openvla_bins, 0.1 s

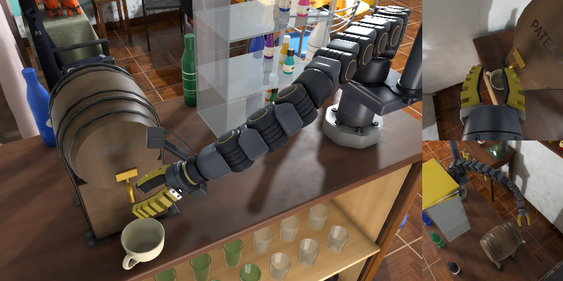R -108 91 599, -83 44 36, -1 -65 76, 34. Camera 688, -1 -76 -65

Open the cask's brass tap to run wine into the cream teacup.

126 126 131 128 128 128 93
